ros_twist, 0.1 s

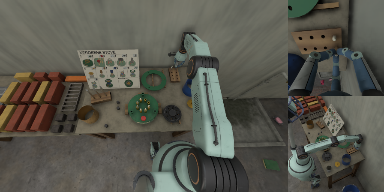R 690 -78 70, 1 0 -100, 84 -55 0, 5, tips 0 -9 146, 9 6 146, -9 5 146. Base. Head 0 62. Camera 35 210 747, 46 0 -89, 0 -100 0

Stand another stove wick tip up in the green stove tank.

twist: {linear: {x: -0.032, y: 0.030, z: 0.080}, angular: {x: 0.00, y: 0.00, z: 0.00}}
gripper: {position: 0.000}
thumb: {thumb_x: 0.000, thumb_y: 0.000, thumb_z: 0.000}
index: {index_x: 0.000, index_y: 0.000, index_z: 0.000}
middle: {middle_x: 0.000, middle_y: 0.000, middle_z: 0.000}
cmd_vel: {linear: {x: 0.000, y: 0.000}, angular: {z: 0.00}}
head: {pan: 0.00, tilt: 0.00}
